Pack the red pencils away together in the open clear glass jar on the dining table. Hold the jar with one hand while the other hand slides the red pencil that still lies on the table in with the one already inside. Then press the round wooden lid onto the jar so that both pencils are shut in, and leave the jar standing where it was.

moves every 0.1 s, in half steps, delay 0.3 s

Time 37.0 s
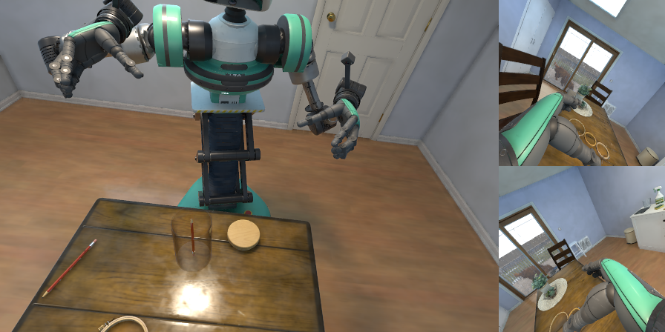C542 R439559362554541427420497439096t515488623i521606624m504606625r487607622l472604602e369586445 L544584372418530452455517588096t515512623i521394624m504394625r487393622l472396602e582636475

hold
Rm500498500
Ri498500500m500481499r500489501l500498501
Ri496500500m500456485r500458494l502476507
Ri495500500m502445462r502437467l506446496
Rm502458456r503449447l507439468
Ri498500500m502482468r502476456l504462454
Rr501496479l502488463
Rm500499494l500500483
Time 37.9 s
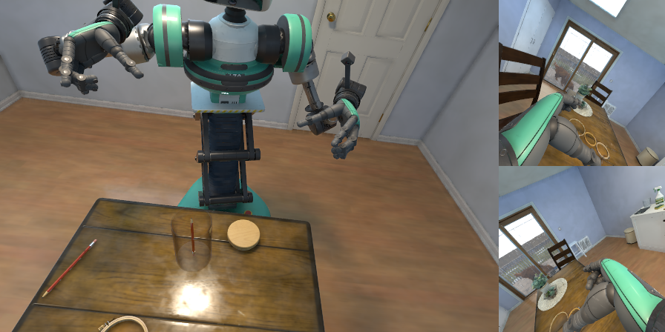C542 R439559362554541427420497439076t515488623i517605624m505553600r488551603l476563606e369586445 L544584372418530452455517588096t515512623i521394624m504394625r487393622l472396602e582636475

Rm500500496r500501495l501500494
Lt500501499i500498499
Lt500508497i500491496m500495498r500498499
Rr500500499 Lt499515492i500484491m500490494r500492495l499495497
Lt501520487i500478485m500481487r500485490l499489492
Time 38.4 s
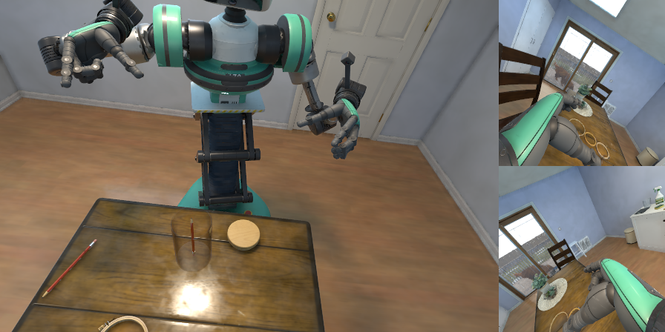C542 R439559362554541427420497439072t515488623i516605624m506544575r490540568l479539560e369586445 L544584372418530452455517588096t515512623i521394624m504394625r487393622l472396602e582636475

Lt502517486m500481486r500483488l498482484
Lt500510491i500490490l499487487
Lt499506494i500495494m500493494r500492494
Lr500494495l499495494
Lt500499500i500501501m500501501r500498498l499497497
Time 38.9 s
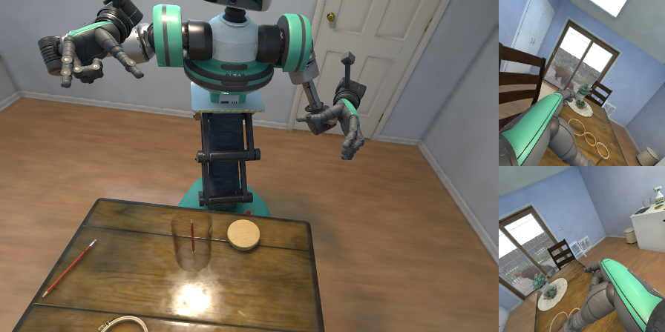C542 R439559362554541427420497439072t515488623i516605624m506544575r490540566l479539559e369586445 L544584372418530452455517588096t516533610i521374611m504374612r487377611l470381591e582636475

R496512498504504500500t500506501i500495501 L494508497500502500500t500494506i500505505m500505505r500505504l501503504
R491532495508508501500t500511501i500489501 L485520487502506500500t500490508r500505504
R485556491514514503500t500511501i500489501 L474534478504510500500t500496504i500506505m500506505r500505504
R479576488520520502500t500511500i499488496 L469544473504512500500t500498502i500506504m500506504r500504504l501504504
R474590484524524504500t500511494i499487487 L463552469504514502500
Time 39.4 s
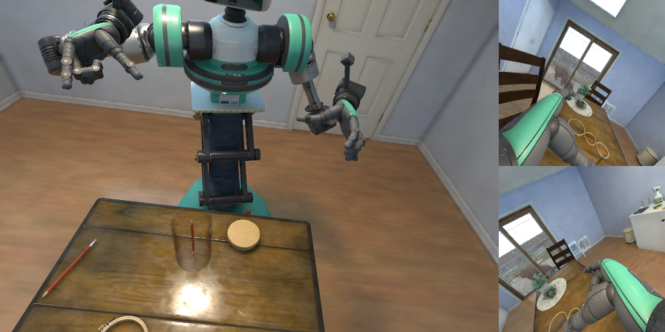C542 R439560362553542426420498441067t515491624i516602625m506544575r490540566l479539559e369586445 L543585372417530453456517588096t515533610i521373610m504373611r487374608l470378587e582636475

R472594483524524504500t500512486i501486483 L461556468504516502500t500498501
R472596483524526504500t500511483i501489487 L458558466504516502500t500497501
R472598483526526503500t501508487i502490494 L458562464504516500500t500499500i500502501m500501501
R472598483526526503500t501511494i501490499 L456562464504516500500t500496502i500504502m500503501
R472598483526526503500t501511498i501495500 L456560464504518500500t500499500i500500501m500501500
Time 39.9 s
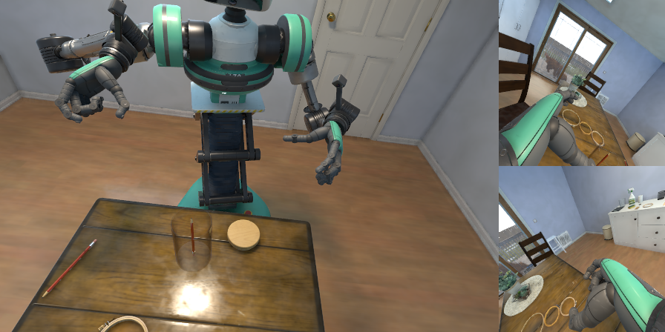C542 R433581359539556427410505456035t516511616i516579611m506544575r490540566l479539559e369585445 L535596365412531464467514593096t515528614i521380615m504379616r487379613l472383592e580637473

R472596485526526503500t500505500i500496500 L456560466506518501500t499500500i500498499m500499499
R472596483526524503500t500501500i500498500 L456560464506516501500t500501500m500498500
R472596483526524503500e524536480 L456562464506516501500m500499500
R472598483526526503500t500502500e526536479 L456562464504516500500
R472596483524526504500t500500499i500498499 L456562464504516500500
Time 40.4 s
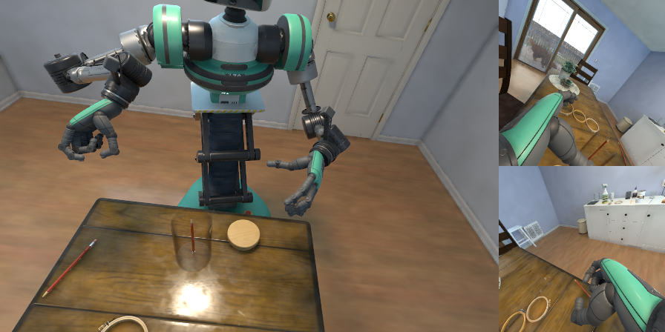C542 R425606355522573435403510479017t517524607i517569608m506544575r490540566l479539559e374596439 L523612357407532480482510598096t515526615i521381616m504380616r487379613l472383592e576637467

R472596481524526504500t501503499i501496498m500500498r500500498l500501499 L454560464504516500500
R472598481526526503500t501500500i500499500m500500499r500499500l500501500 L454560466506518501500
R474598480526526503500t500503500i500498500r500500499 L454560464506518499500e483474451
R474598480524524504500t500501501i500502501m500500501r500500501l500500501 L456560464504516500500e491466447
R472596481524524504500t500501500i500502500 L460560464504514500500e481466446
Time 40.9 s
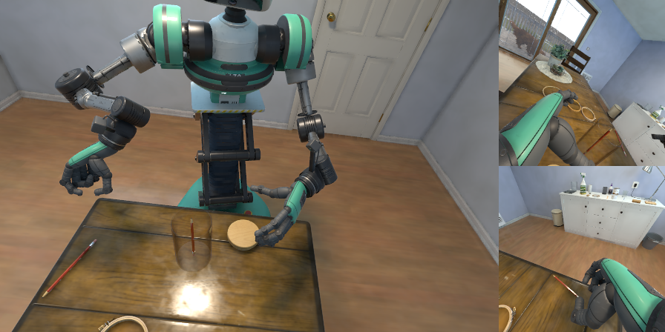C542 R418631351507586450400509502015t517525606i518566607m506544573r490540565l479539559e381605434 L512627348405532495496506600096t515526615i521380615m504380617r487379613l472383592e569635458

R472594483524524502500 L461556468504514500500
R474590482524524502500 L463550471504514500500
R479578486520520502500 L467542475504510500500
R483558490514516503500 L476536480504508500500
R489536495508510501500 L483522490502506500500
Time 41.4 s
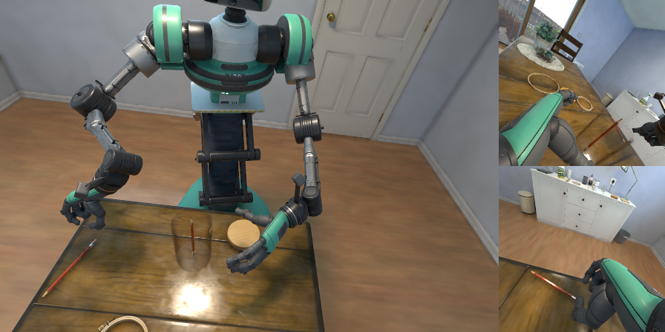C542 R411656347496595470403504525014t517526606i518568607m506544574r490540566l479539560e392614428 L501642340405531510511502599096t515526615i521380615m504380617r487379613l472383592e562628444

L493510495
R498502500
hold
hold
R502502502 L483506512
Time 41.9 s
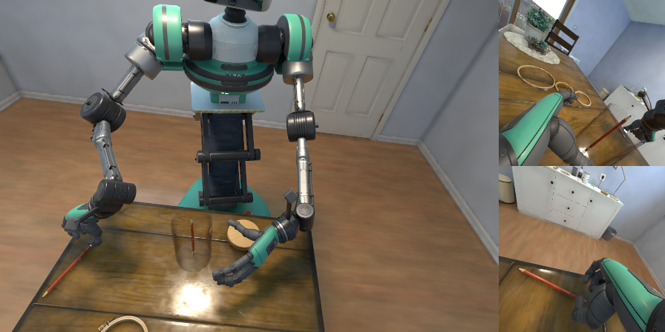C542 R408667345493598479406500534014t517526606i517568607m506544574r490540566l479539560e400617423 L497648337406530516517500599096t515526615i521380615m504380617r487379613l472383592e553621436

R502504502t500503499i500497499m500500499r500500499l500500499e496496500 L464510520t500497502i500503502m500503502r500504503l500502502
R504508504500498502500t500501500i500499500m500500501r500500499l501500500 L448516525502500498500t500495503i500508506m500505504r500507504l500507506
R505508506t500502500i500498500m500500499 L444516522i500510507r500507504l500509507
R507512507500498500500t500499501i500500501m500500501r500500501 L441518518i500506503m500505503r500506504l500505504e485514512
R507510505500498500500 L443518512t500496502i500507503m500508504r500507504l500505504e486504503
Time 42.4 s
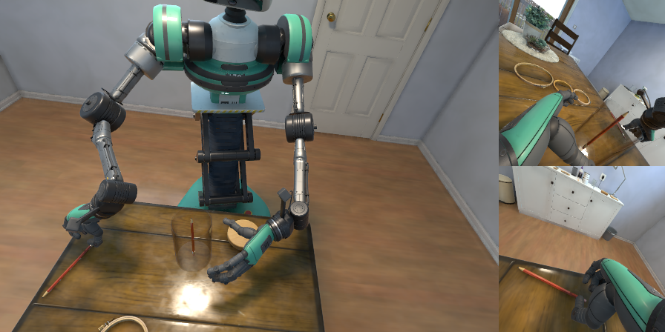C542 R408667345493597479406500534013t517528606i517567607m506544574r490540566l478539559e400617424 L492650339406531516517500599096t515525616i521381616m504381618r487381615l472384593e553623437

R504508504500498500500t500499500 L449516509t500492505i500509504m500512505r500511504l500508505e490498499
R506506503500498500500 L458512506t500491505i500510504m500512504r500513502l501509506e490496497
R504506504 L476508504t500491504i500510503m500511502r500511501l501509505e494496499
R504506504500498500500 Lt500492502i500507501m500506500r500505500e498498500
Lt499499500i500501500m500504499r500505500l500502501
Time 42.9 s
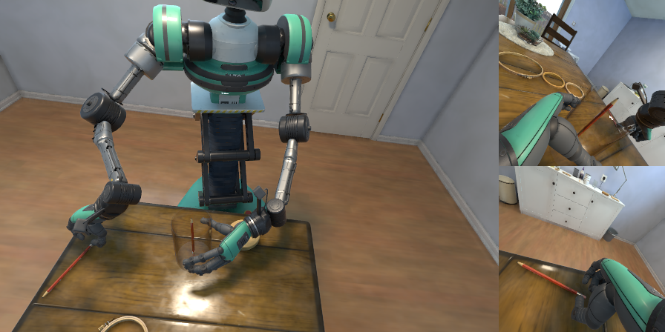C542 R409670347492597479405499532013t517527607i517567608m506544574r490540566l479539560e400617424 L478654343406531516517499599096t515517621i521394624m504394624r488394621l472396602e549626439

Lt499498501i500502501m500500499l500503501
Lt499495502i500504501m500501501r500502500l500502501
Lt499488504i500506502m500501501r500502500
Lt499485504m500502501
R500502500 Li500506501
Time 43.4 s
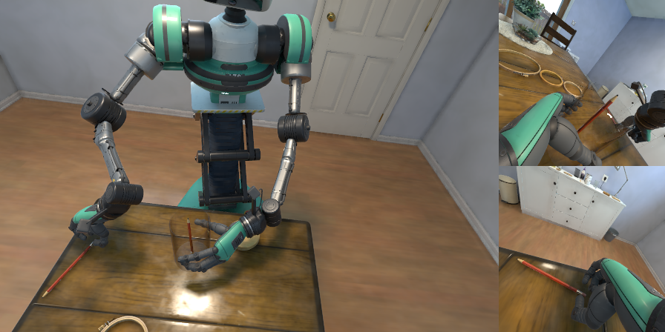C542 R410671347493597479405499531013t517527606i517567608m506544574r490540566l479539560e400618425 L476655343406531516517499599096t516514622i521400625m504401625r488403621l473403606e548625439

R500506500 Lt499487503i499509502r500503501
R500510500 Lt499489503m500503500
R500510500
R500510500
R500510500
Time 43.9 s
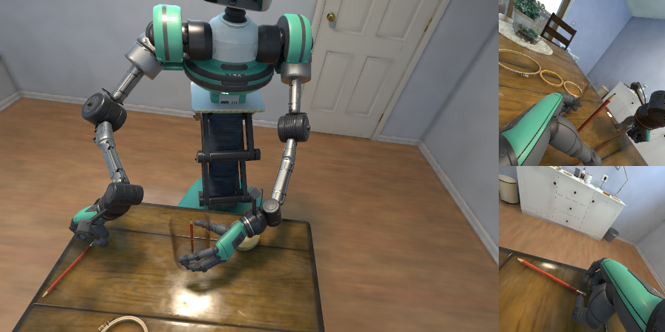C542 R410672347493597479405500531013t517527606i517567608m506544574r490540566l479539560e400618425 L477655343406531516517499599095t516510624i521399625m504401626r488402621l473404607e549625439

R500510500 Lr500502500
R500510500
R500510500
R502512500
R502510500
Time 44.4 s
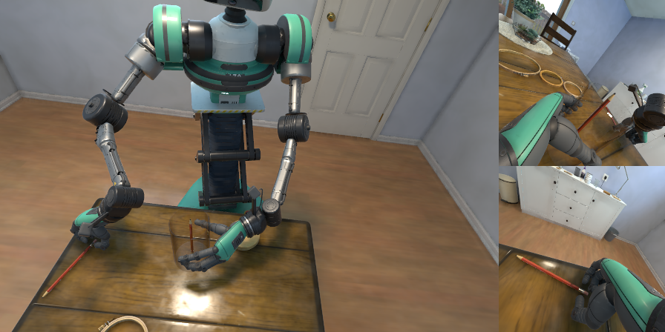C542 R410674347493597479405499531013t517527606i517567608m506544574r490540566l479539560e400619425 L477655344406531516517500599096t516512623i521399625m504401626r488402622l473404607e549625439

R500500500
hold
hold
hold
hold
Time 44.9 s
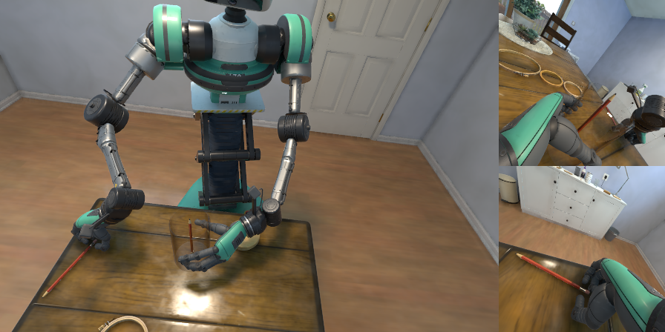C542 R410676347493597479405500531013t517527606i518566608m506544574r490540566l479539560e401619425 L477655344406531516517500599096t516512623i521399625m504401626r488402621l473404607e548625439

hold
Rt500501501i500498500
Rt500505500i500495500
R500502500
Ri500495500
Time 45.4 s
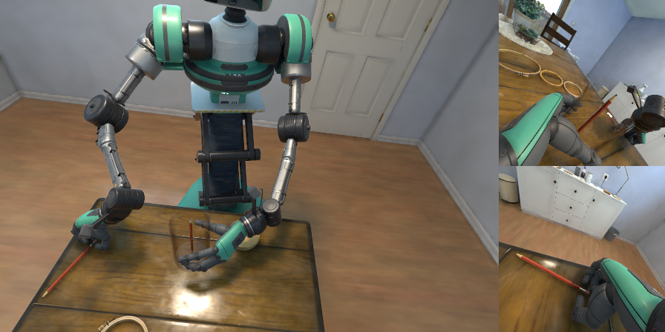C542 R410676347493597479405500531013t517527606i518566608m506544574r490540566l479539560e401619425 L477655344406531516517500599096t516512623i521399625m504401626r488402621l473404607e549625439

Ri501495500
Rt500501500i501495500
R500504500t500502500i501495500
Rt500503500i500495500
Rt500504500i500495500
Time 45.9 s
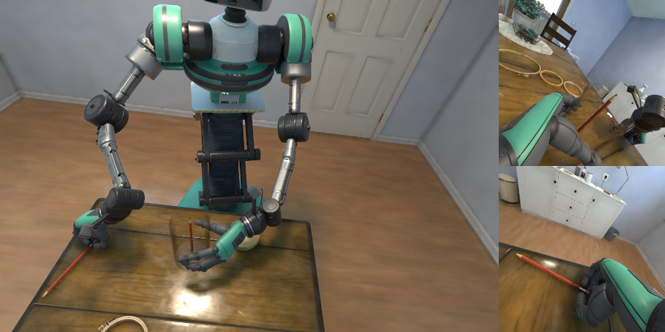C542 R410676347493597479405500531004t517532606i518560608m506544574r490540566l479539560e401619425 L477655344406531516517500599096t516512623i521399625m504401626r488402621l473404607e549625439

Ri500495500
Rt500503501
Rt500500499i500499499m500500499r500500499
Rt501502498i501497497m500500497r500500497l500500497 Lt500489503i500508501
hold
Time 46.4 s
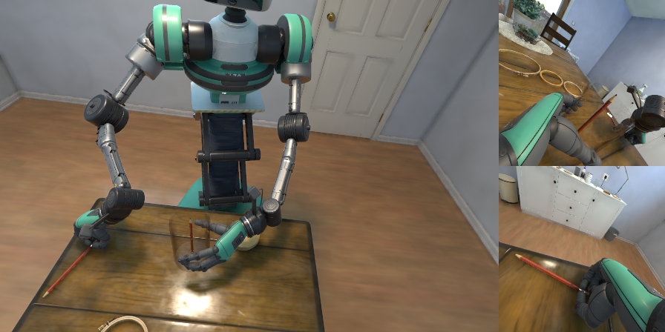C542 R409676347492597479405499531000t518536606i519554608m506543574r490540566l479539560e401619425 L477655344406531516517500599096t516512623i521399625m504401626r488402621l473404607e548625439

R502502500t500503499i500496499m500500497r500500497
Rm500500497r500500497l500500498
hold
Rm500500497r500500497l500501498
R500496500
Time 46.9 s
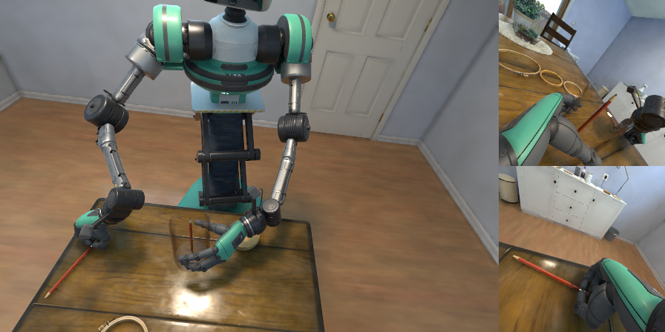C542 R410676347492597479405499531000t518536605i519553607m506544571r490540563l479539557e401619425 L477655344406531516517500599096t516512623i521401625m504401625r488402621l473404607e549625439

R500482500m500500497r500501497l500501498
R500460500i500498498m500500497l500501498
R500434500t500502500i500499499m500501498r500501499
R502412500500498500500m500500501r500501500l501500500e479470492 L502498502498500502500
R506398497500494502500r500501501l501499501e461430476 L505496506495500507500
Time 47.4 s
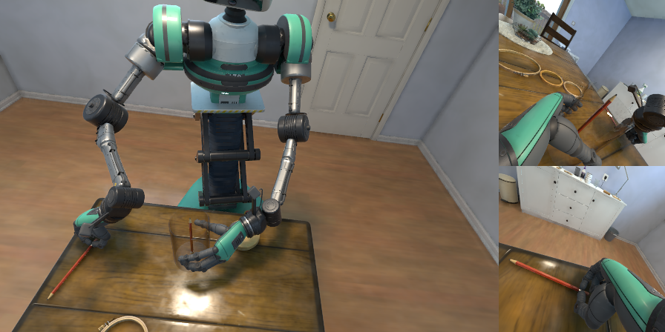C542 R410674347493597479405499531000t517535606i519553608m506544567r490540559l478541554e401619425 L477655343406531516517500599096t516512623i521401625m504401625r488402621l473404607e549625439

R510396495503488506500i501497499e454394464 L509494507489500511500
R510406497507478509500t501503499e461392468 L511494509487500515500e503512512
R514420497509470511500i501496498e476412478 L511492509487500515500e505508510
R518438494511464513500t501504498e488440485 L507494507e505504506
R517450492509464513500m500500499r499500499e495462490 L503496506496500504500e502502504
